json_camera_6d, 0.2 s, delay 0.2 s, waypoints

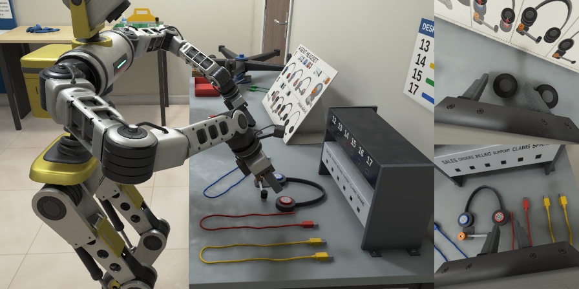R 144 98 956, 54 69 48, 20 45 -87, 30. L 124 -106 1490, 54 67 50, 24 44 -86, 76. Base. Camera 616, 1 -89 -46
{"right": {"position": [0.144, 0.098, 0.956], "rotation": [0.815, -0.569, -0.109, 0.198, 0.451, -0.870], "gripper": 0.030}, "left": {"position": [0.124, -0.106, 1.490], "rotation": [0.803, -0.592, -0.075, 0.244, 0.442, -0.863], "gripper": 0.076}, "base": [0.000, 0.000, 0.000]}

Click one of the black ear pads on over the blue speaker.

{"right": {"position": [0.144, 0.098, 0.956], "rotation": [0.815, -0.570, -0.106, 0.204, 0.452, -0.868], "gripper": 0.030}, "left": {"position": [0.125, -0.095, 1.497], "rotation": [0.803, -0.590, -0.085, 0.231, 0.438, -0.869], "gripper": 0.076}, "base": [0.000, 0.000, 0.001]}
